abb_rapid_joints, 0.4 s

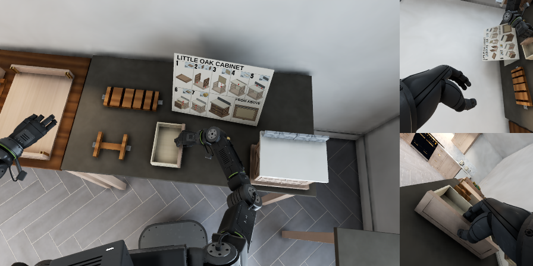R joints 31 27 -39 61 100 -60 -87, 530 -125 923, 7 34 -94, 20 92 34, 12, tips 13 24 104, 20 49 106, 5 49 106, -8 34 54, -18 33 48. L joints 119 86 -112 124 85 -25 -30, 519 270 1313, 71 0 -71, -36 86 -35, 28, tips 13 -19 104, 20 -59 105, 5 -60 106, -8 -34 55, -18 -33 50. Torso joints 914. Base. Camera 170 -165 2087, 33 -4 -94, -10 -99 1
T_ROB_R: MoveAbsJ [31.4,27.0,-38.7,60.6,99.8,-59.7,-86.6], vmax, fine, tool0;
T_ROB_R: g_MoveTo 12.2;
T_ROB_R: Set_thumb [12.9,24.0,104.0];
T_ROB_R: Set_index [19.7,48.7,105.5];
T_ROB_R: Set_middle [5.4,49.0,105.5];
T_ROB_R: Set_ring [-8.3,34.2,53.8];
T_ROB_R: Set_little [-17.8,33.0,48.4];
T_ROB_L: MoveAbsJ [119.0,85.7,-112.4,124.0,85.2,-25.3,-30.0], vmax, fine, tool0;
T_ROB_L: g_MoveTo 27.9;
T_ROB_L: Set_thumb [12.6,-19.0,104.4];
T_ROB_L: Set_index [19.7,-59.2,105.1];
T_ROB_L: Set_middle [5.1,-59.8,105.6];
T_ROB_L: Set_ring [-8.4,-34.2,55.2];
T_ROB_L: Set_little [-18.2,-32.7,49.9];
Set_torso [913.8];
Set_base [0.0,0.0,0.0];

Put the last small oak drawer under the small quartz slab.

T_ROB_R: MoveAbsJ [26.9,35.0,-39.3,77.6,99.0,-55.7,-75.7], vmax, fine, tool0;
T_ROB_R: g_MoveTo 0.0;
T_ROB_R: Set_thumb [13.4,36.1,100.6];
T_ROB_R: Set_index [18.0,39.7,102.6];
T_ROB_R: Set_middle [4.3,41.0,101.7];
T_ROB_R: Set_ring [-8.3,34.2,51.2];
T_ROB_R: Set_little [-17.1,34.0,46.7];
T_ROB_L: MoveAbsJ [119.2,85.9,-112.2,124.3,85.1,-25.5,-29.8], vmax, fine, tool0;
T_ROB_L: Set_thumb [12.7,-18.3,104.4];
T_ROB_L: Set_middle [5.1,-60.6,105.6];
T_ROB_L: Set_ring [-8.5,-34.8,55.0];
T_ROB_L: Set_little [-17.5,-32.8,49.2];
Set_base [-0.2,-0.2,0.0];
